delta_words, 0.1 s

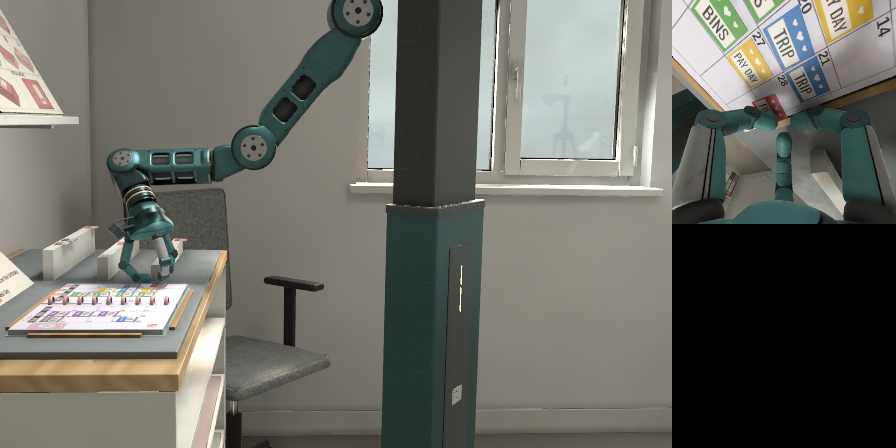R -352 320 1608, 16 99 0, -55 9 83, 17, tips 0 -17 137, 14 8 136, -14 8 136. Base. Camera 1205, 0 12 99, 100 -2 0

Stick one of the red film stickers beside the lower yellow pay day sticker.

R down 2 tipaway 0 open 1t500500500i500500500m500500500 B500500500
